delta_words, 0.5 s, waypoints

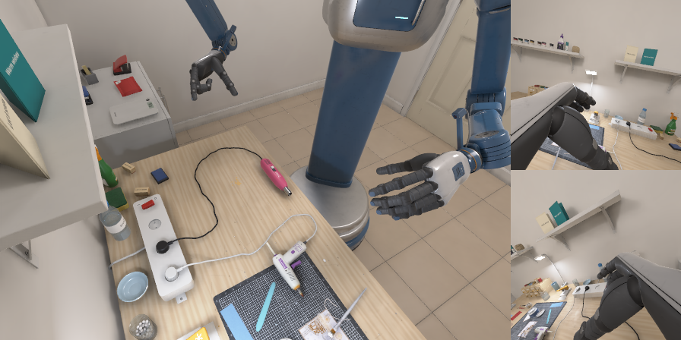R -153 538 884, 32 46 -83, -89 -14 -42, 93, tips 22 -13 176, 21 140 178, 9 62 106, -14 57 94, -30 55 85. L 325 538 461, -80 56 20, 46 35 82, 136, tips 21 15 175, 30 -148 177, 6 -149 178, -18 -150 173, -40 -147 146. Camera 1628, 0 73 68, 100 0 0

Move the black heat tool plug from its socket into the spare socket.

R left 19 down 45 near 85 tipaway 4 cw 16 tipright 2 close 29t500521501i500480500m500500500r500500500l501500500 L tipaway 0
